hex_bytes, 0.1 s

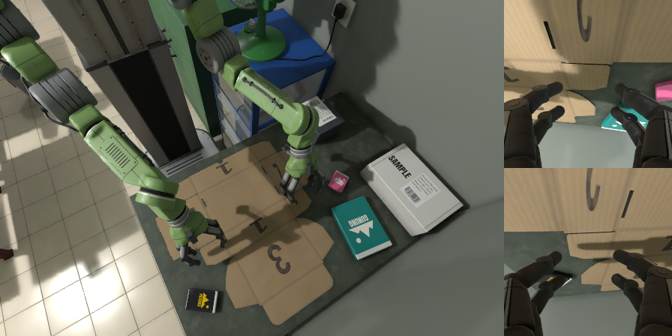R -111 744 87, 34 86 -37, 83 -9 55, 66, tips 18 -41 147, 18 41 147, -18 41 147, -18 -41 147. L 177 743 256, 16 86 -48, 88 9 46, 66, tips 18 41 147, 18 -41 147, -18 -41 147, -18 41 147. Base. Camera 799, 2 91 42, 100 -2 0

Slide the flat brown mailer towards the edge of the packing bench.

8247F685280080080079380080080080080080080080080080080080082E80484E800800800792800800800800800800800800800800800800800800800
